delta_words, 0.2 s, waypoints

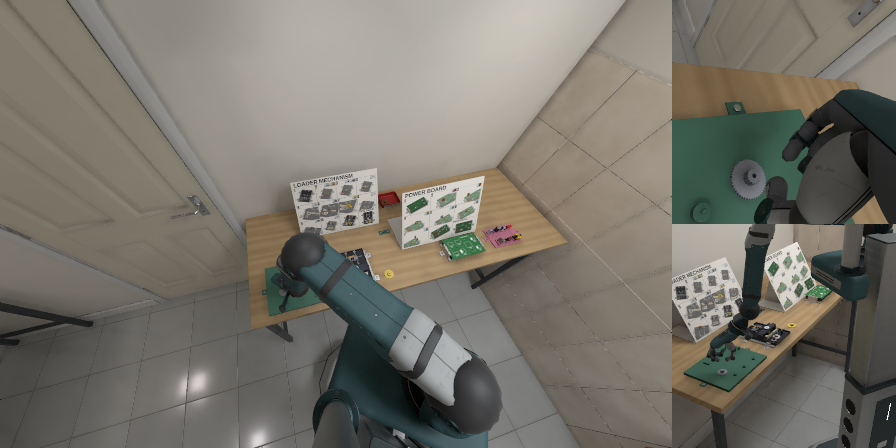R -227 959 307, 0 100 0, -78 0 63, 10, tips 18 29 106, 18 65 108, 6 44 74. Base. Head 20 56. Camera 1004, 0 83 55, 100 0 0

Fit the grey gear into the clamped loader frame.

R left 5 down 15 near 1 tipnear 5 cw 11 tipleft 8 close 1t500500501i500500501m500500499 B500500500
